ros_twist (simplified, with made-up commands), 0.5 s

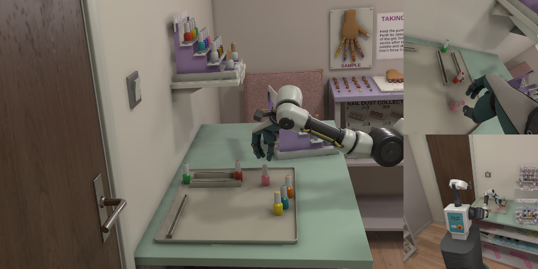R 655 -299 105, 0 0 -100, 53 -85 0, 22, tips 15 28 124, 24 65 125, 6 65 125, -10 40 66, -21 39 59. Base. Camera 832 1219 691, 1 -95 -31, -100 2 -8

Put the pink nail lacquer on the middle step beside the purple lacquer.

twist: {linear: {x: 0.000, y: 0.003, z: -0.020}, angular: {x: 0.00, y: 0.00, z: 0.00}}
gripper: {position: 0.020}
thumb: {thumb_x: 0.000, thumb_y: 0.003, thumb_z: -0.001}
index: {index_x: 0.000, index_y: -0.004, index_z: 0.000}
middle: {middle_x: 0.000, middle_y: -0.005, middle_z: 0.000}
ring: {ring_x: 0.000, ring_y: 0.000, ring_z: 0.000}
little: {little_x: 0.000, little_y: 0.000, little_z: 0.000}
cmd_vel: {linear: {x: 0.000, y: 0.000}, angular: {z: 0.000}}
